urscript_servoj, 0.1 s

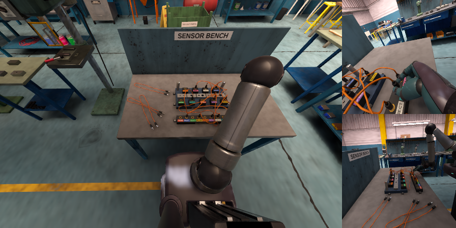R joints 26 48 -9 138 5 -67 77, 426 -240 87, 82 2 -57, 1 -100 -2, 3, tips 15 34 125, 16 59 126, 7 45 64, -10 43 57, -22 42 52. Torso joints 751. Base. Head 0 57. Camera 12 152 763, 54 0 -84, 0 -100 0
servoj([0.4536, 0.8366, -0.1574, 2.4049, 0.0943, -1.1684, 1.3355])
rq_move(247)
set_thumb([0.015, 0.034, 0.125])
set_index([0.016, 0.059, 0.126])
set_middle([0.007, 0.045, 0.064])
set_ring([-0.010, 0.043, 0.057])
set_little([-0.022, 0.042, 0.052])
set_torso([0.751])
set_base([0.000, 0.000, 0.0000])
set_head([-0.0001, 1.0002])

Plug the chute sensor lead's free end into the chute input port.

servoj([0.4395, 0.8750, -0.1381, 2.3527, 0.1271, -1.1540, 1.3326])
rq_move(255)
set_thumb([0.016, 0.042, 0.122])
set_index([0.016, 0.052, 0.123])
set_base([0.000, 0.000, -0.0001])
